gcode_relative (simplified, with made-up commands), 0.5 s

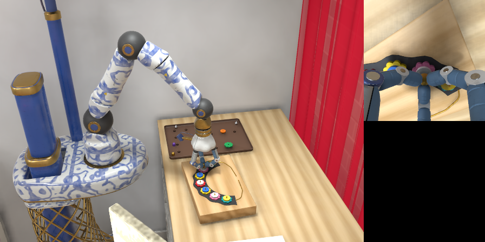R 442 -116 906, 1 0 -100, 82 57 1, 8, tips 0 -12 132, 11 6 132, -10 5 132. Base. Camera 245 -1366 1871, 8 85 -52, 99 -12 -4

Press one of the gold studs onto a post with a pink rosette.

G91 G1 X-0.5 Y0.2 Z-4.8 A0.0 B0.0 C0.0 S0.0
